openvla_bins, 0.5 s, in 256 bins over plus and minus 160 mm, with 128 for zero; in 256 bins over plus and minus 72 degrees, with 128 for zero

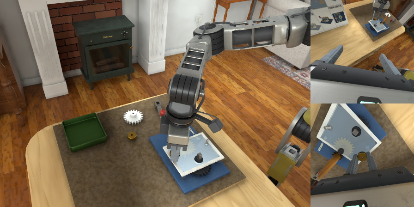R 53 129 675, -5 76 64, -13 63 -76, 26. L 439 119 425, -75 38 53, 25 -58 77, 110. Base. Camera 601, 4 -77 -64

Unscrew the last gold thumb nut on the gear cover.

128 127 127 132 54 66 0 128 128 128 128 128 128 255 128 128 128
